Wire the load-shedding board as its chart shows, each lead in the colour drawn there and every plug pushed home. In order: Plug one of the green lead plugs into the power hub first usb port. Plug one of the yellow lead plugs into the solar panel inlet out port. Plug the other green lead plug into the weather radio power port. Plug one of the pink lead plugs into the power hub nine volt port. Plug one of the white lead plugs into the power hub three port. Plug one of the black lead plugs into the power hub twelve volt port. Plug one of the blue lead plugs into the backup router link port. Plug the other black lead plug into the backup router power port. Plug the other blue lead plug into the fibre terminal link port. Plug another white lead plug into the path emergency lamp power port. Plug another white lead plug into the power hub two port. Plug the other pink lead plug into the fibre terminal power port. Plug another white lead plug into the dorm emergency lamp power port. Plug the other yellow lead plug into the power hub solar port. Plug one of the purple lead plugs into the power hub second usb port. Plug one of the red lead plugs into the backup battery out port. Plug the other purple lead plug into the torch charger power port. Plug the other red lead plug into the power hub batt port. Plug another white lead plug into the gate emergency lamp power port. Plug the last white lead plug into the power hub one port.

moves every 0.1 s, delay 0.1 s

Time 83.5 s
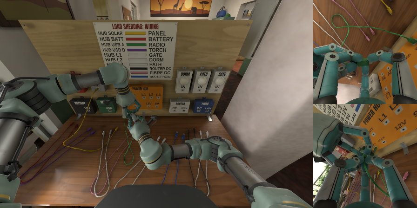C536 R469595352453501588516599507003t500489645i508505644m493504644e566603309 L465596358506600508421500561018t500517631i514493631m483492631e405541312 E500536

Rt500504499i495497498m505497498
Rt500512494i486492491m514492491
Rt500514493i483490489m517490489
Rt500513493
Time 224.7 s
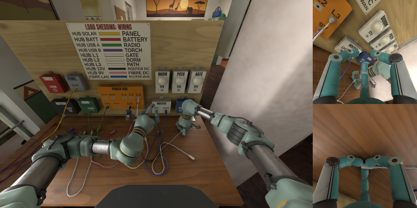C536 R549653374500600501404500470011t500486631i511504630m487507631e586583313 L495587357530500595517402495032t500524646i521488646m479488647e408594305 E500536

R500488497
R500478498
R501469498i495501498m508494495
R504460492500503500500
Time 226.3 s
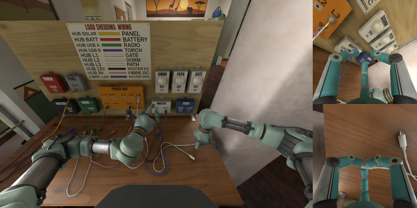C536 R567649344505600502402505520011t500486631i510505630m487507632e616577296 L495587357530500595517402495032t500524646i521488646m479488647e408594305 E500536

R499513499t500503498i497501499m507495495
R499507499t500501500i499500500m503498499
R500503499t500499500i501500500m499500500
R500500499500501499500t500498500i502501500m498501500
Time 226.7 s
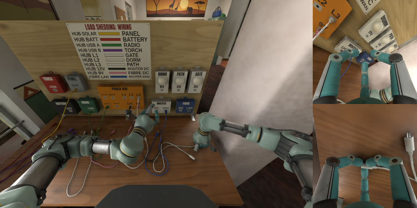C536 R567652344505600502402505519012t500486632i511505630m486507632e615579296 L495587357530500595517402495032t500524646i521488646m479488647e408594305 E500536

Rt500497499i503503500m497502500
Rt500496500i504503500m496502500
R499499499500500500500t500492501i507505501m494504500
Rt500494501i506504502m494504501
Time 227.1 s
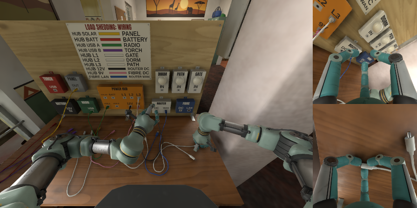C536 R567653344506600502402505520021t500481631i515508630m483509631e615579296 L495587357530500595517402495032t500524646i521488646m479488647e408594306 E500536

Ri505504502m494504502
Rt500499501i504503503m496503502
R500498499i504503503m497503502
R500492499i504503503
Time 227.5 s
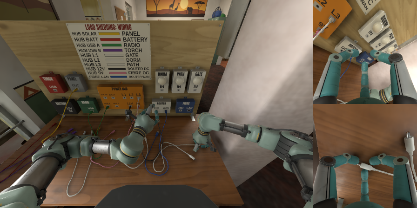C536 R567652344506600502402505520030t500477632i518510631m479512632e615579296 L495587357530500595517402495032t500524646i521488646m479488647e408594306 E500536

R499484500
R498474503m501499500
R497467506i499500499m503498499
R496468507i499499499
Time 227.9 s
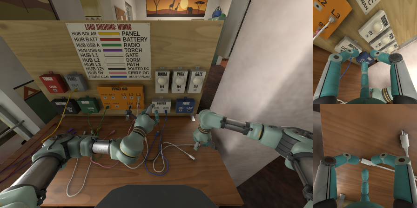C536 R567645345506600502402505520033t500477633i521513634m478513633e616575297 L495587357530500595517402495032t500524646i521488646m479488647e408594305 E500536

R496474507
R497484504
Ri499499500
R500496500
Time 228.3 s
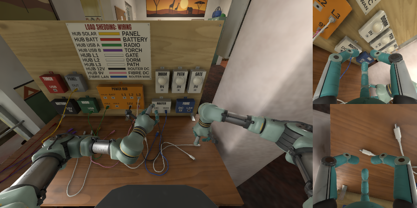C536 R566639347506600502402505520031t500477633i521512633m480512633e615571298 L495587357530500595517402495032t500524646i521488646m479488647e408594305 E500536

hold
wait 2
R489497502500497500500t500498500i502501500m498501500 L491498500
R478496505500493500500 L481499502
R463494509500488501500 L467499504
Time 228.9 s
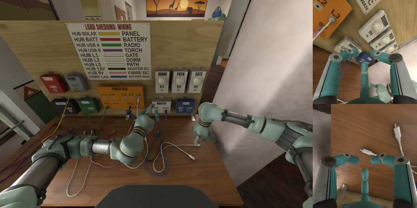C536 R564639347505600502402505518032t500476633i521512633m479512633e613571300 L494587357530500595517402495032t500524646i521488646m479488647e405593305 E500536

R452493511499484501500 L456499506
R443492514499481501500 L448498507
R438491515499480501500 L443499507
R437491516499479501500e447505528 L441499507
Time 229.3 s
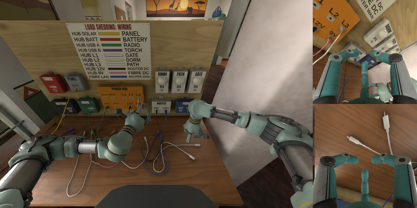C536 R548637352504600502400504499035t500475633i522512633m478513633e600571309 L479587360530500595517402495032t500524646i521488646m479488647e389586296 E500536

R437491516499479501500e445505525 L442498507
R437491516500479501500e441506523 L446498507
R437491516500479501500 L452499506
R437491516500479501500 L462499505
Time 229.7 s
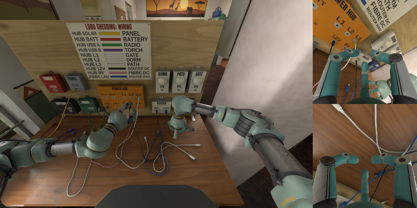C536 R527634358503600502403503475035t500475633i522512633m478513633e581572317 L460587363530500595517402495032t500524646i521488646m479488647e375578283 E500536

R437492515499479501500 L472499504
R438493515499479501500 L484498502
R439496515500479501500
R446504514500481501500
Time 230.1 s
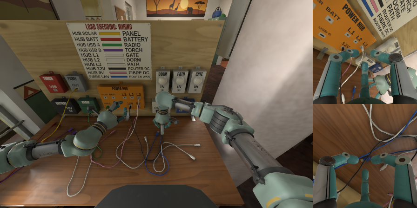C536 R508632363502600500411501454035t500475633i522512633m478513633e564572321 L451587364530500595517402495032t500524646i521488646m479488647e371576278 E500536

R455513511500485501500
R473520506500490501500
R488522502
R498516500
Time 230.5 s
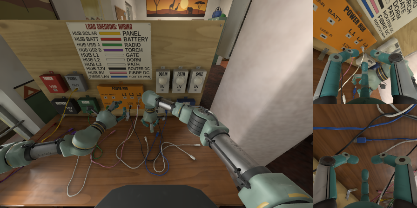C536 R491637367501600499423500437035t500475633i522512633m478513633e543575320 L451587364530500595517402495032t500524646i521488646m479488647e371576278 E500536

hold
hold
R501499498
hold
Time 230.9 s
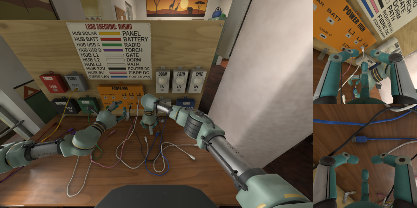C536 R490640368500600500423500436035t500475633i522512633m478513633e542577319 L451587364530500595517402495032t500524646i521488646m479488647e371576278 E500536

hold
hold
hold
R503498498 L503499499
hold
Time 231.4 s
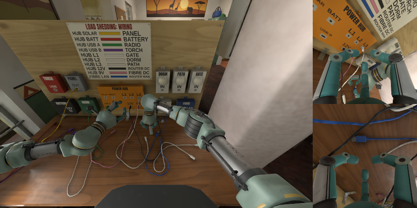C536 R490640367500600500423500436035t500475633i522512633m478513633e543577320 L451587364530500595517402495032t500524646i521488646m479488647e371576278 E500536

hold
R502499499 L502498499
hold
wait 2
R501507497
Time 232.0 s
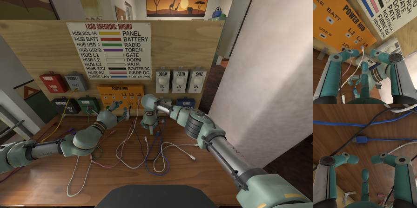C536 R491640368500600500423500436035t500475633i522512633m478513633e543577320 L451587364530500595517402495032t500524646i521488646m479488647e371576278 E500536

R502516497
R509522496
R518520497
R528513497
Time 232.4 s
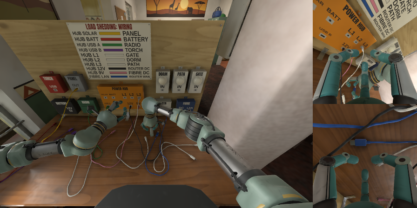C536 R493647367500600500423500436035t500475633i522512633m478513633e545581319 L451587364530500595517402495032t500524646i521488646m479488647e371576278 E500536

R534506498
R535502499
R530502498
R517504498
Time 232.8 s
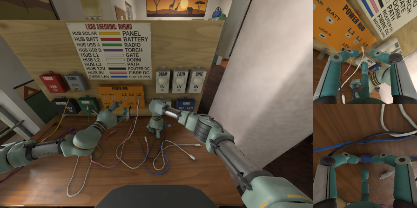C536 R504649367500600500423500436035t500475633i522512633m478513633e555583319 L451587364530500595517402495032t500524646i521488646m479488647e371576278 E500536

R504507498
R497509499
R498509499
R500506499
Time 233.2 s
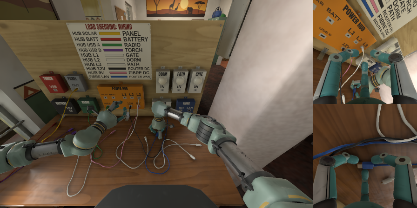C536 R504651367500600500423500436035t500475633i522512633m478513633e556585318 L451587364530500595517402495032t500524646i521488646m479488647e371576278 E500536

Rt500500499
hold
Rt500505500i496498500m503498500
Rm504498500
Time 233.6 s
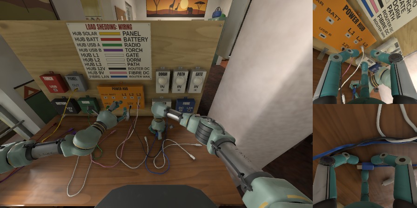C536 R504652367500600500423500436034t500475632i522512632m478513632e555585318 L451587365530500595517402495032t500524646i521488646m479488647e371576279 E500536

Rm504498500
Rt500503500i496498500m504498500
Ri496498501m503498501
Rt500503501m503498501
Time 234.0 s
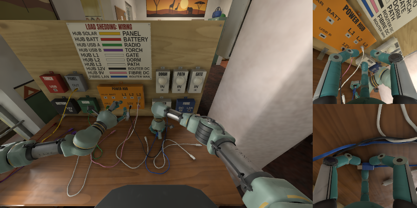C536 R504652367500600500423500436023t500481632i516509632m483510632e555585318 L451587365530500595517402495032t500524646i521488646m479488647e371576279 E500536

Rt500503501i496498501m501499501
Rt500504500i501501500m499500500
Rt500504500i501501500
Rt500504500
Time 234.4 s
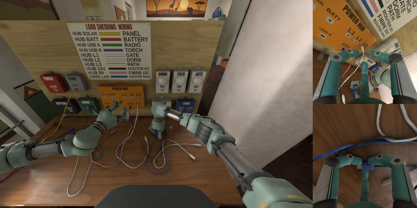C536 R504652367500600500423500436020t500485633i515509632m483510632e555585318 L451587365530500595517402495032t500524646i521488646m479488647e371576279 E500536

Rt500504500
Rt500504500
Rt500504500
Rt500500499i499499499m501499499
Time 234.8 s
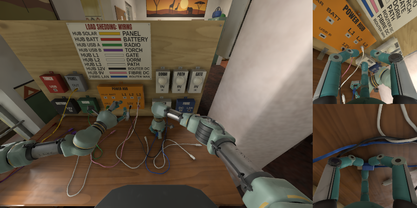C536 R504652367500600500423500436018t500488633i516509632m482510632e555585318 L451587365530500595517402495032t500524646i521488646m479488647e371576279 E500536

Rt500502498i495497497m505497497
Rt500505496i491495495m509495495
Ri491495495m510494495
hold
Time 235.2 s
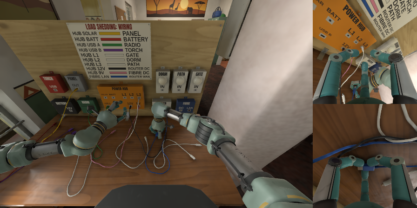C536 R504653367500600500423500436013t500490631i512505630m483510631e555585318 L451587365530500595517402495032t500524646i521488646m479488647e371576278 E500536

hold
R501493498
R500487498t500505497
R491482498
R481480498 L503498498
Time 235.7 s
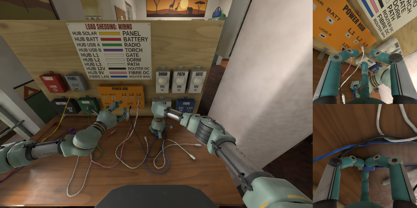C536 R504650367500600500423500436011t500490631i511503629m483511632e555584318 L451587364530500595517402495032t500524646i521488646m479488647e371576278 E500536

R469479497 L510498495e505500508
R463476496 L520498492501501499500
R470463492500501501500 L534497488501502499500
R485449488 L545496485500503500500
